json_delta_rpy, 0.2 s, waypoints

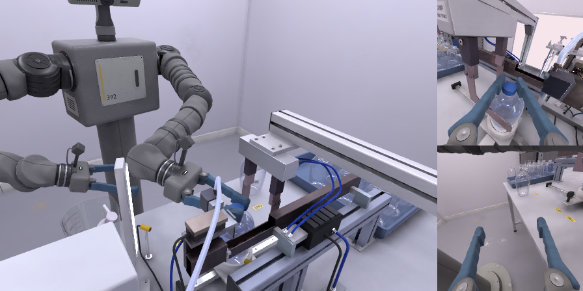R 361 -147 87, 33 89 -31, 94 -35 0, 124. L 750 -104 187, 93 32 -18, 33 -95 0, 24. Camera 1012 -469 564, -60 66 -45, 72 69 5

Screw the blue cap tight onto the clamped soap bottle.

{"left": {"position": {"x": -0.4, "y": -0.2, "z": 0.0}, "rotation": {"roll": 0.0, "pitch": 0.0, "yaw": -3.5}, "grip": 0.00}}
